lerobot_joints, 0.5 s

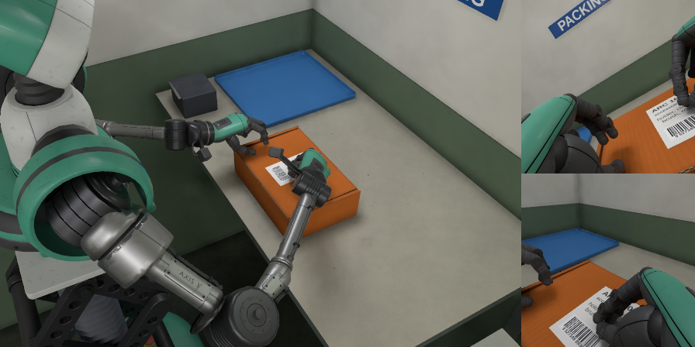R joints 39 41 -50 98 79 -35 13, 505 -21 102, -9 63 -77, 89 40 22, 0, tips 15 41 124, 24 50 125, 6 57 127, -10 42 60, -22 40 55. L joints 5 36 -40 126 149 54 -111, 472 100 107, 60 -11 -79, -80 -4 -60, 25, tips 15 -27 124, 24 -67 125, 6 -67 125, -10 -40 66, -22 -39 60. Torso joints 330. Base. Camera -5 -806 957, 35 65 -68, 88 -48 -1
{"right_j1.pos": 38.5, "right_j2.pos": 41.2, "right_j3.pos": -50.3, "right_j4.pos": 97.7, "right_j5.pos": 78.6, "right_j6.pos": -35.3, "right_j7.pos": 12.9, "right_grip.pos": 0, "right_thumb_x.pos": 15.1, "right_thumb_y.pos": 41.3, "right_thumb_z.pos": 123.7, "right_index_x.pos": 24.2, "right_index_y.pos": 49.9, "right_index_z.pos": 125.3, "right_middle_x.pos": 6.5, "right_middle_y.pos": 56.7, "right_middle_z.pos": 127.2, "right_ring_x.pos": -10.3, "right_ring_y.pos": 41.7, "right_ring_z.pos": 60.1, "right_little_x.pos": -21.7, "right_little_y.pos": 40.4, "right_little_z.pos": 54.8, "left_j1.pos": 5.2, "left_j2.pos": 36.0, "left_j3.pos": -39.6, "left_j4.pos": 126.2, "left_j5.pos": 148.9, "left_j6.pos": 54.4, "left_j7.pos": -110.6, "left_grip.pos": 26, "left_thumb_x.pos": 15.2, "left_thumb_y.pos": -27.1, "left_thumb_z.pos": 123.8, "left_index_x.pos": 23.6, "left_index_y.pos": -67.2, "left_index_z.pos": 125.2, "left_middle_x.pos": 6.3, "left_middle_y.pos": -67.2, "left_middle_z.pos": 125.2, "left_ring_x.pos": -9.9, "left_ring_y.pos": -40.3, "left_ring_z.pos": 66.1, "left_little_x.pos": -21.5, "left_little_y.pos": -39.0, "left_little_z.pos": 59.8, "t1.pos": 329.5, "forward.pos": 0.0, "left.pos": 0.0, "turn_left.pos": 0.0}

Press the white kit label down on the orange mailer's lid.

{"right_j1.pos": 34.6, "right_j2.pos": 45.2, "right_j3.pos": -50.6, "right_j4.pos": 105.0, "right_j5.pos": 74.0, "right_j6.pos": -34.1, "right_j7.pos": 18.6, "right_grip.pos": 0, "right_thumb_x.pos": 15.1, "right_thumb_y.pos": 44.0, "right_thumb_z.pos": 122.6, "right_index_x.pos": 23.3, "right_index_y.pos": 47.5, "right_index_z.pos": 124.7, "right_middle_x.pos": 5.6, "right_middle_y.pos": 48.6, "right_middle_z.pos": 124.1, "right_ring_x.pos": -10.5, "right_ring_y.pos": 41.4, "right_ring_z.pos": 59.8, "right_little_x.pos": -20.8, "right_little_y.pos": 39.7, "right_little_z.pos": 54.3, "left_j1.pos": 5.2, "left_j2.pos": 35.8, "left_j3.pos": -39.8, "left_j4.pos": 125.4, "left_j5.pos": 148.6, "left_j6.pos": 54.2, "left_j7.pos": -110.5, "left_grip.pos": 44, "left_thumb_x.pos": 11.7, "left_thumb_y.pos": -10.1, "left_thumb_z.pos": 125.8, "left_index_x.pos": 23.6, "left_index_y.pos": -66.8, "left_index_z.pos": 125.2, "left_middle_x.pos": 6.3, "left_middle_y.pos": -67.5, "left_middle_z.pos": 125.3, "left_ring_x.pos": -10.0, "left_ring_y.pos": -40.4, "left_ring_z.pos": 65.9, "left_little_x.pos": -20.9, "left_little_y.pos": -39.1, "left_little_z.pos": 59.1, "t1.pos": 328.9, "forward.pos": -0.1, "left.pos": 0.0, "turn_left.pos": 0.0}
